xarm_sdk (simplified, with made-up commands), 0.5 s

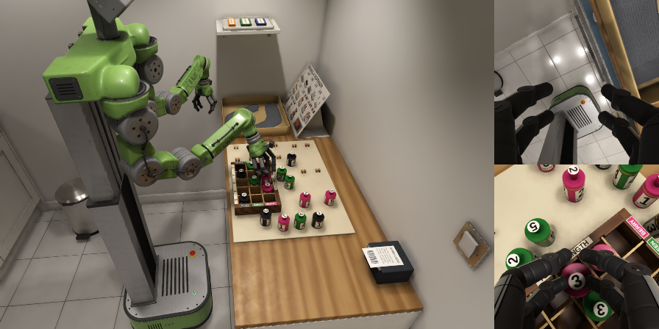R 542 -32 119, 37 -34 -87, -67 -74 0, 7, tips 18 -12 145, 18 11 144, -18 16 146, -18 -16 146. L 309 524 137, 0 -1 -100, 85 -52 0, 54, tips 18 35 147, 18 -35 146, -18 -35 146, -18 35 147. Base. Camera 277 -1020 992, 13 76 -63, 99 -17 0
right.set_servo_cartesian([542.1, -31.5, 119.5, 179.7, -29.9, -41.7])
right.set_gripper_position(50)
right.move_thumb(18.4, -12.5, 145.0)
right.move_index(18.4, 10.9, 143.8)
right.move_middle(-18.4, 16.1, 145.6)
right.move_ring(-18.4, -16.3, 145.6)
left.set_servo_cartesian([309.3, 524.3, 137.4, 180.0, 0.4, 58.5])
left.set_gripper_position(363)
left.move_thumb(18.4, 35.0, 146.6)
left.move_index(18.4, -34.9, 146.2)
left.move_middle(-18.4, -35.1, 146.1)
left.move_ring(-18.4, 35.2, 146.7)
base.move(0.0, 0.0, 0.0)

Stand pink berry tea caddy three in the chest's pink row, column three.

right.set_servo_cartesian([542.6, -31.2, 91.7, 179.8, -29.9, -41.7])
right.set_gripper_position(48)
right.move_thumb(18.4, -12.4, 145.0)
right.move_index(18.4, 10.6, 143.7)
right.move_middle(-18.4, 10.6, 144.0)
right.move_ring(-18.4, -10.6, 143.9)
left.set_servo_cartesian([309.5, 524.6, 137.2, 180.0, 0.3, 58.5])
left.set_gripper_position(365)
left.move_thumb(18.4, 34.3, 146.6)
left.move_index(18.4, -35.1, 146.2)
left.move_middle(-18.4, -35.3, 146.2)
left.move_ring(-18.4, 34.8, 146.1)
base.move(0.1, -0.1, 0.0)
